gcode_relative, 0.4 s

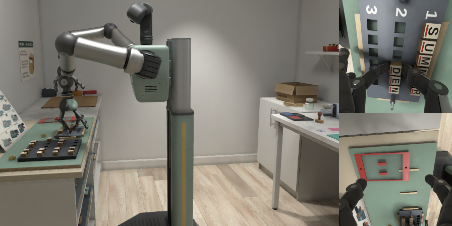R 511 -411 202, -1 -1 -100, -100 -1 1, 100, tips 0 -59 145, 23 101 130, 0 58 147, -23 102 129. L 449 -30 51, -5 1 -100, 100 0 -5, 16, tips 0 18 145, 23 -82 144, 0 -16 147, -23 -78 145. Base. Camera 216 1772 454, -15 -97 -19, -99 16 0

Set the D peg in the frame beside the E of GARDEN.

T1 G91 G1 X0.0 Y0.0 Z0.0 A0.0 B0.0 C0.0 S100.0
T2 G91 G1 X0.5 Y1.0 Z14.3 A0.0 B0.0 C0.2 S22.0
T2 M100 (thumb) 0.0 4.4 0.4
T2 M100 (middle) 0.0 -3.8 0.4
